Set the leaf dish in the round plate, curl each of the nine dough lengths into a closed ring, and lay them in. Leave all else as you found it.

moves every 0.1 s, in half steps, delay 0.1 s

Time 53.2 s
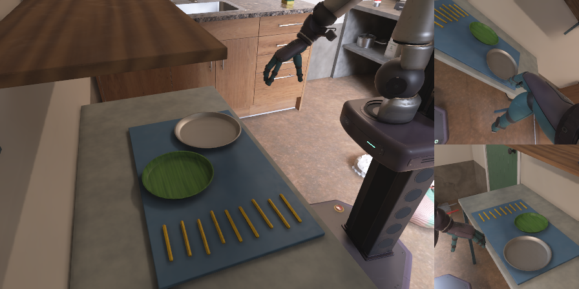C537 R556601486500600500402500479096t515488623i521606624m504606625r487607622l472604602e619492440

hold
Rm500498500
Ri498500500m500481499r500489501l500498501
Ri496500500m500456485r500458494l502476507
Ri495500500m502445462r502437467l506446496
Rm502460457r503450448l507440468
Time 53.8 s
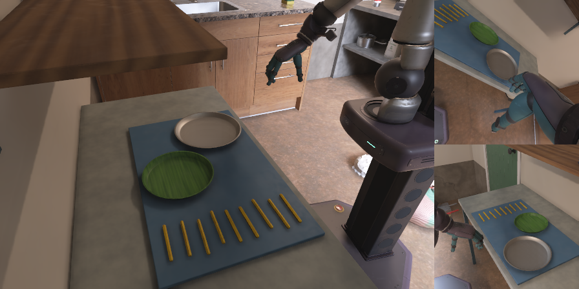C537 R556601486500600500402500479085t515488623i518605624m504571617r487576620l473588608e619492440

Ri498500500m502483470l505462455
Rl501489465
Rm500499494l500500486
Rm500500495r500501495l500501494
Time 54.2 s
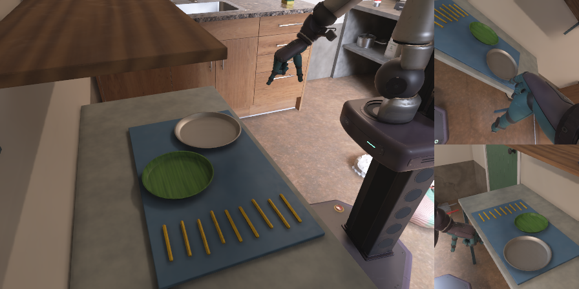C537 R556601486500600500402500479072t515488623i515605624m506543579r490539571l478538564e619492440

B500495504
B501484514
B503469528
B505455541
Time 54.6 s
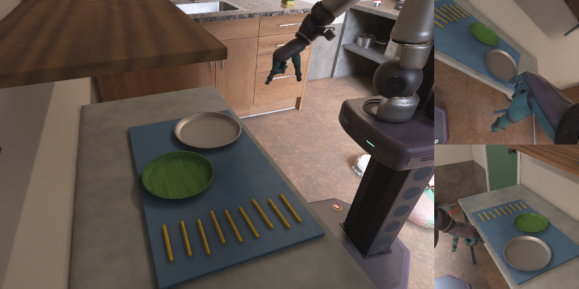C537 R554601487500600500403500476072t515488623i515605624m506543574r490540566l478539560e618492442

B507445549
B508441552
B507444550
B506452544
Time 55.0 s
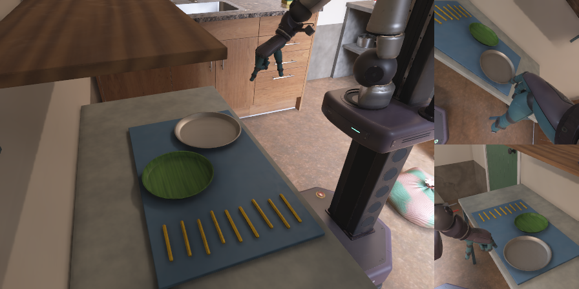C537 R539601497500600500407500463072t515488623i515606624m506543574r490540566l478539560e610492460

B504464534
B502478520
hold
hold
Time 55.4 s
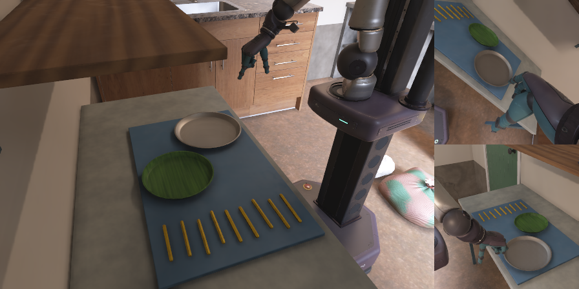C537 R530601502500600500411500455072t515488623i515606624m506543574r490540566l478539560e603492473

hold
hold
hold
hold
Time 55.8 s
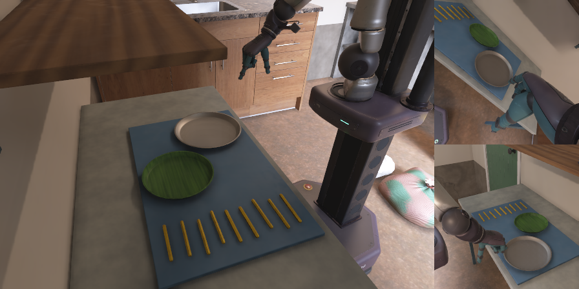C537 R531601501500600500411500455072t515488623i515606624m506543574r490540566l478539560e603492472

hold
hold
R488502477500496498500t500509502i500492502
R472506452502490498500t500512501i500489501
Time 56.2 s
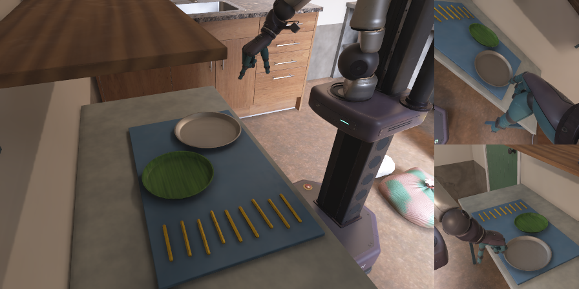C537 R531601501500600500411500455071t515488623i515605624m506543574r490540566l478539560e603492473

R451512420505484497500t500513501i500487501
R439514398505482497500t500511500i500489500
R433516386505480495500t500511500i500488500
R432516380505478495500t500511500i500488500
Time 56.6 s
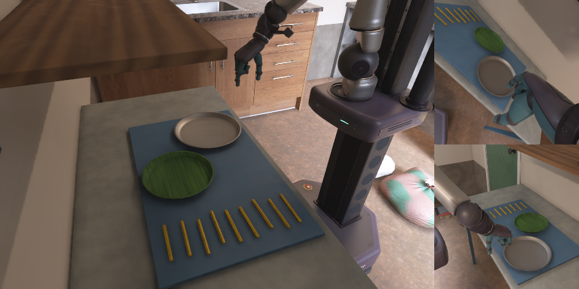C537 R523603488502600502415503447047t515504625i515589626m506543574r490540566l478539560e601492473

R430516380507478495500t500511500i500488500
R430516380507476497500t500510500i500488500
R430514380505478497500t500509500i500488500
R430516380505478497500t500509500i500495500
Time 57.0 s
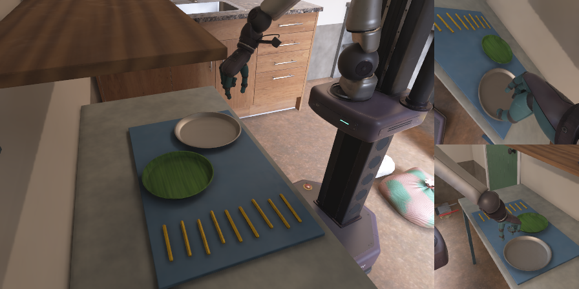C537 R511606469505600507423508437026t515517625i516573626m506543574r490540566l478539560e593493472

R430516380505478497500t500510500i500495500
R430516380505478495500t500502499i500495499r500500499
R432516380505478495500t500505498i500489498m500500498r500500497l501501498
R432516380505478495500t500502499i500498499m500501500r499500500l500501500e422534458
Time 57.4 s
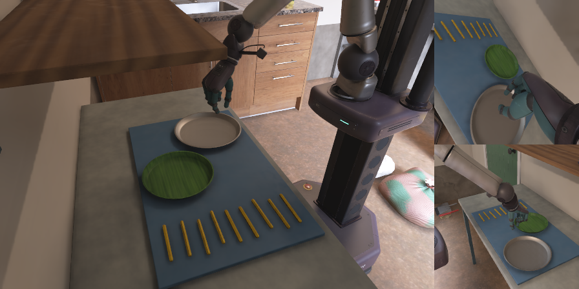C537 R498609446507599511433513427013t515526624i516564625m506543574r490540565l479539559e578497465

R432516380505478497500t500507499i500497499m500500499r500500499l500500499
R430514382505478497500t500501501i500504501m500500501r500500501l500500501
R432516382505478497500t500499500i500499500
R432516382505478497500t499497501i499504501r500500501e431558421
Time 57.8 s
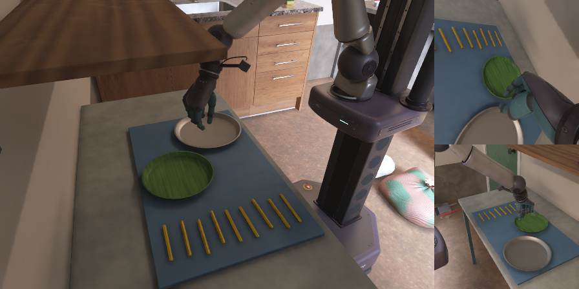C537 R488611429508599515442517420009t515530624i516563625m506544574r490540565l479539559e568502459

R432520382505478495500t500499501i499502501e435568409
R432522382505478495500e438578405
R431528384507478495500e440592406
R433532384507478497500e441602410
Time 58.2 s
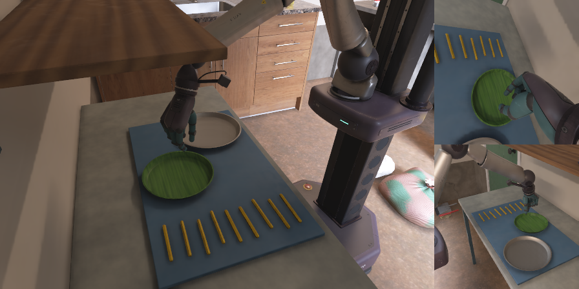C537 R476615409509598519453521414012t515528625i515566626m506544574r490540566l479539560e557513445

R435540387505478497500
R440546394505478497500
R452550416502484498500e451614444
R468548443
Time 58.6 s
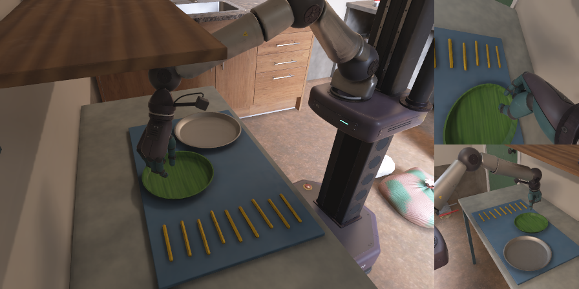C537 R465622390509597524465526410011t515528625i515566626m506544574r490540566l479539560e546531431

R483538469
R493526484
R497514495
hold
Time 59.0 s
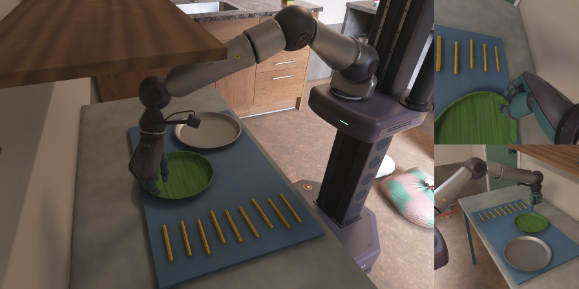C537 R462629384509597524467526409011t515528625i515566626m506544574r490540566l479539560e542543426

hold
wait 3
R501498504
hold
R501496504
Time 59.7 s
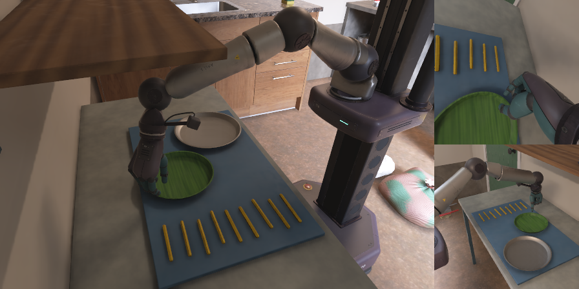C537 R462629384508597524467526409011t515528625i515566626m506544574r490540566l479539560e542543426

hold
hold
R502498502
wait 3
R502496502e500512500
Re502518502
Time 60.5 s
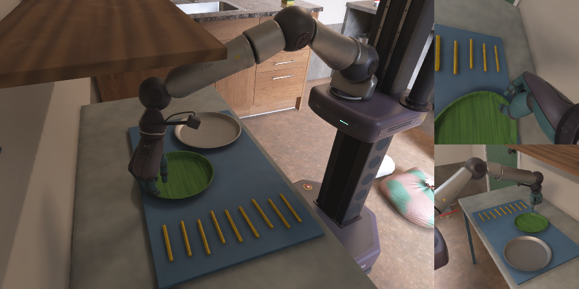C537 R462629384508597524467526409011t515528625i515566626m506544574r490540566l479539560e542543426

Re504526503
Re506528503
Re506532503
R502498502e503534505
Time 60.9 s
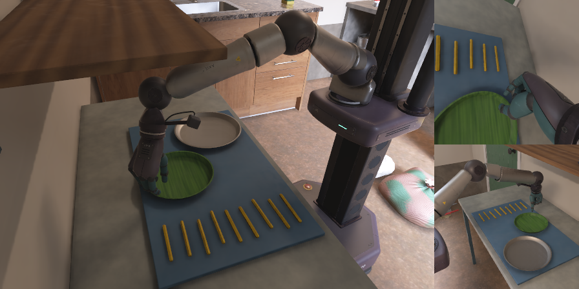C537 R462628384508597524467526409011t515528625i515566626m506544574r490540566l479539560e543546426

Re503532505
R502498502e501528504
R502500502e500522502
hold
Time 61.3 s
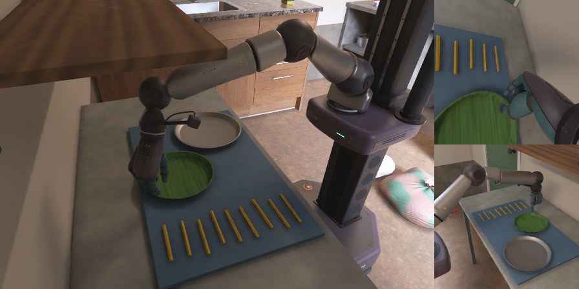C537 R462628384508597524467526409011t515528625i515566626m506544574r490540566l479539560e544551427

hold
hold
hold
R500500500
R500504498
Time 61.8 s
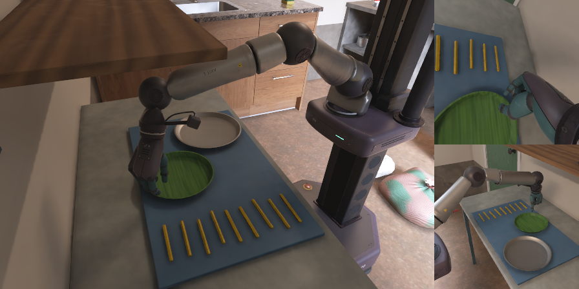C537 R462629384508597524467526409011t515528625i515566626m506544574r490540566l479539560e544552427

R499508496
R499512496
R498512498
R500512500
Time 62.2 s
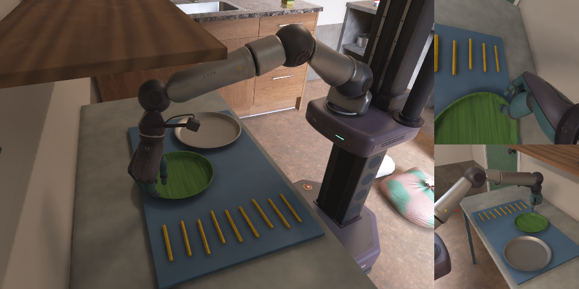C537 R461630384509597524467526409011t515528625i515566626m506544574r490540566l479539560e544553427

R500512500
R500512500
R500512502
R502512502
